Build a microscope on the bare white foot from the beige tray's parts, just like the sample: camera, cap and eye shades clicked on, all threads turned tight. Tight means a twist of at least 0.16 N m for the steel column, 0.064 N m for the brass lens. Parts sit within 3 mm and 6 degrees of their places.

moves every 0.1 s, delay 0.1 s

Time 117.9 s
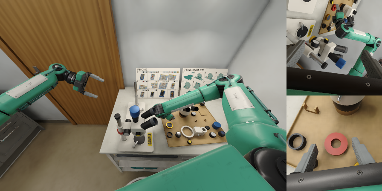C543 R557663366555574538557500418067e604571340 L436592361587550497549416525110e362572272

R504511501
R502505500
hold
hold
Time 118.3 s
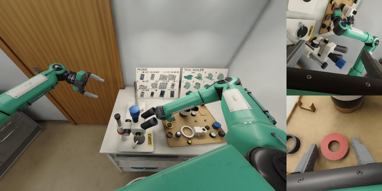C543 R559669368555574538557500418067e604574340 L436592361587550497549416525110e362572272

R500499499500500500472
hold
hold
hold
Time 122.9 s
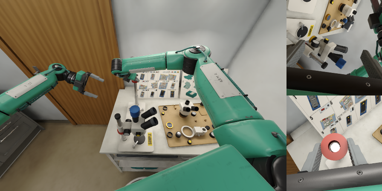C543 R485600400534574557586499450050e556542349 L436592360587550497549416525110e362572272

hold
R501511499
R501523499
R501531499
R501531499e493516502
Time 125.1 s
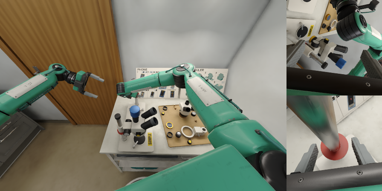C543 R485638400535574558586499450067e551562351 L436592360587550497549416525110e363572272

R497490493
R495487490
R494486489
R496489491
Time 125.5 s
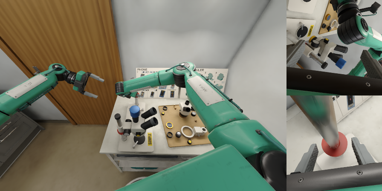C543 R484635398535574558586499450067e550560351 L436592360587550497549416525110e362572272

hold
R501498498
hold
hold
hold
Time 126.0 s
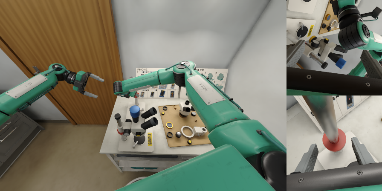C543 R482632395535574558586499450067e550559351 L436592360587550497549416525110e362572272

R504491491500501501493
R509484482499503503500
R525484476498507505500
R540489474497510506500
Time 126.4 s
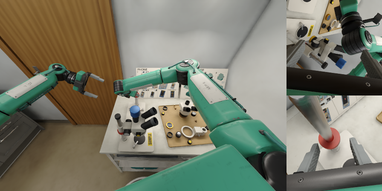C543 R485628391534576556585501447060e553557351 L436592360587550497549416525110e363572272

R549492475497511506500e546494498
R549494475497512506500e544495496
R550496474497512505500
R549496474497512505500
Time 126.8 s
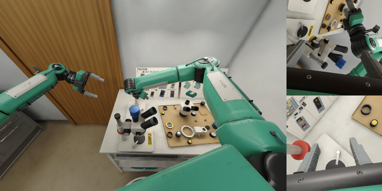C543 R504625380535581547575506434060e572554350 L436591360587550497549416525110e362572272

R550498473497513505500
R548498474497513505500
R549499474497513504500
R549500473497512504500e546500480
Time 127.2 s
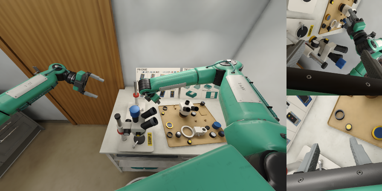C543 R525624370537585537561508421060e593555346 L436592361587550497549416525110e362572272

R549500473497512504500
R548500473497513504500
R547501474497513504500
R548503474497513504500
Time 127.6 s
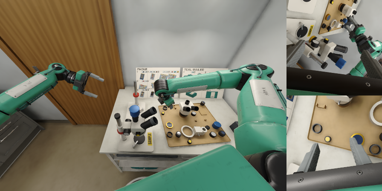C543 R546624359537589527545508411060e613555336 L436591361587550497549416525110e362572272

R548506474497513503500e541503465
R547509474497512503500
R546512474497513503500
R544516474497513502500
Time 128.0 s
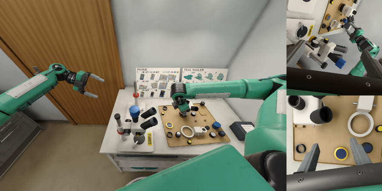C543 R566628348536592516528506404060e633558320 L436592361587550497549416525110e362572272

R544520475497513501500
R543523475497513501500
R540525477498512502500
R535526480498510501500
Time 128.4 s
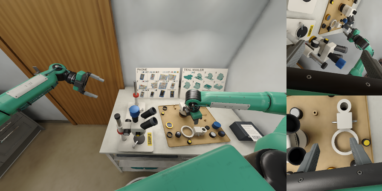C543 R585637338535593505508502400060e646561301 L436592361587550497549416525110e362572272

R525529486498507500500
R514528493499504500500
R505517498
R501505499
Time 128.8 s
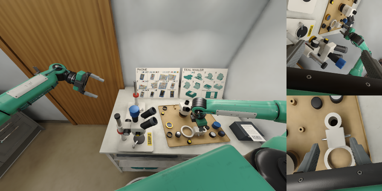C543 R594649334534594500499500400060e651563293 L435592361587550497549416525110e362572273

hold
hold
hold
hold
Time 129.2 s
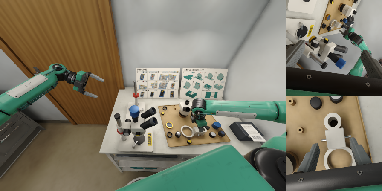C543 R594650334534594500499500400060e651563293 L436592361587550497549416525110e362572273

R498498499
hold
hold
R499499499
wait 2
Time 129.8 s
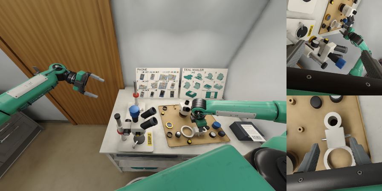C543 R594650334534594500499500400060e651563293 L436592361587550497549416525110e362572273

R501508498500500501500
R502516497
R503521497500501501500
R503521497
